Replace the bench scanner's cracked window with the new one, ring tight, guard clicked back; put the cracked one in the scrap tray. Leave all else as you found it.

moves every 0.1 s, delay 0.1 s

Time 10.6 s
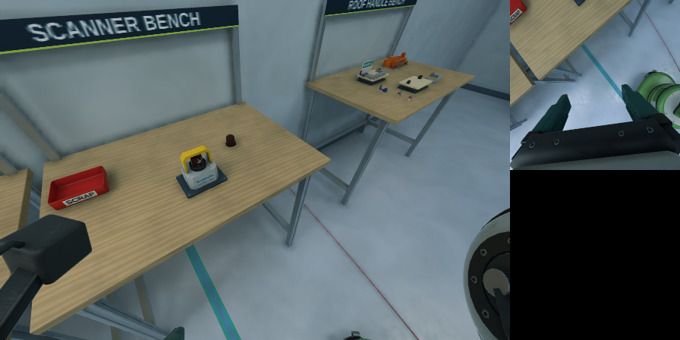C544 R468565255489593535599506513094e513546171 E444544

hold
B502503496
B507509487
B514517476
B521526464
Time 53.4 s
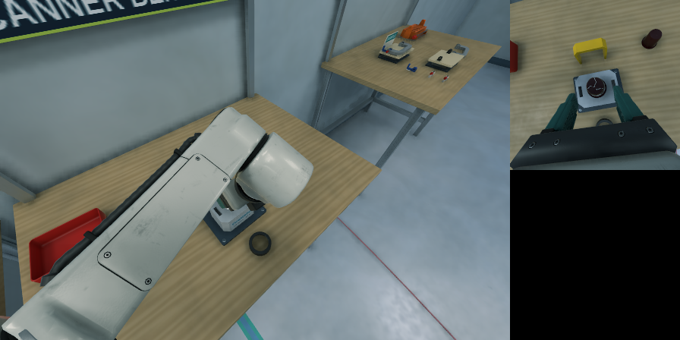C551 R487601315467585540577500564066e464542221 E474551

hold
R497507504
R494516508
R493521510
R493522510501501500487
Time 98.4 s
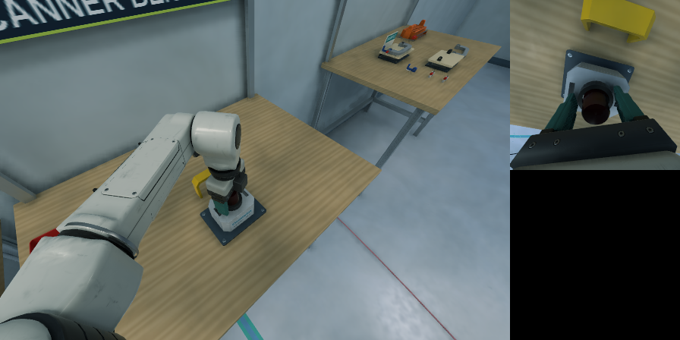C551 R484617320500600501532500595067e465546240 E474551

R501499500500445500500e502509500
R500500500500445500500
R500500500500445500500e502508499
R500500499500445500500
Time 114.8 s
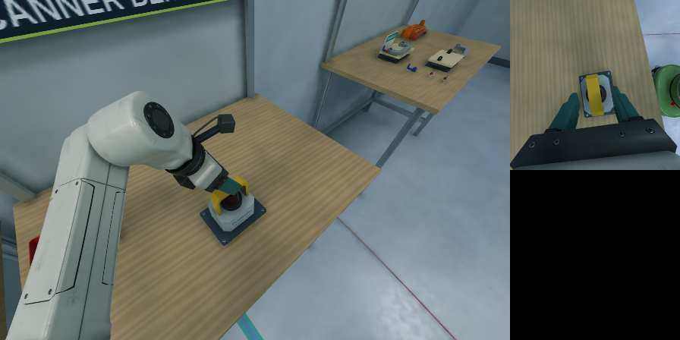C551 R484589318536588532566500425060e470562221 E474551

R517472478
R515481482
R510490489
R505496496
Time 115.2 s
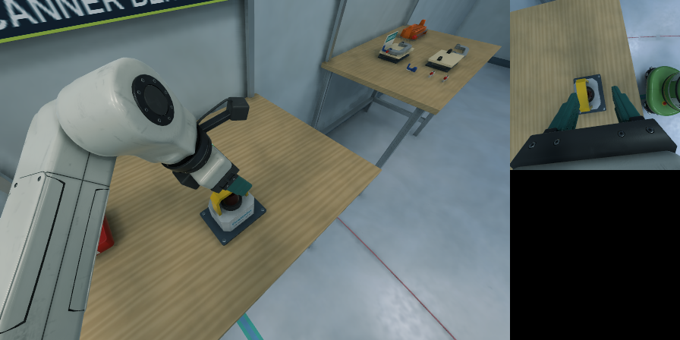C551 R491579309535588532566500425060e469557214 E474551

R501499499500500500500
hold
hold
hold
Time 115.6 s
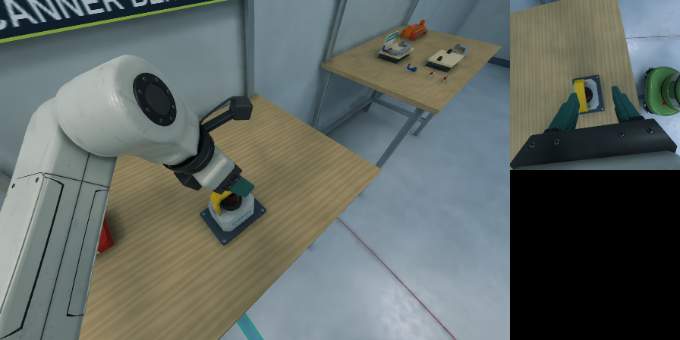C551 R491578309535588532566500425060e469557214 E474551

hold
hold
hold
hold
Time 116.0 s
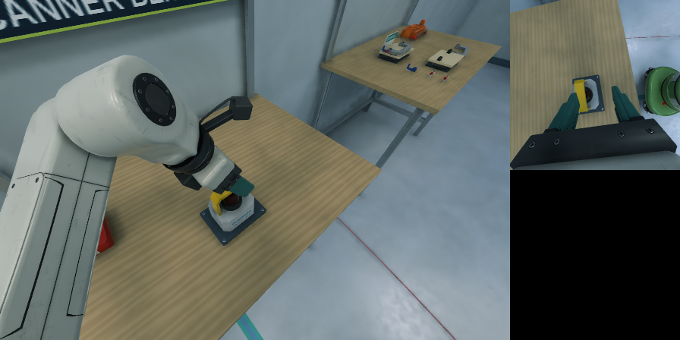C551 R491578309535588532566500425060e469557214 E474551

hold
hold
hold
hold
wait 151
done
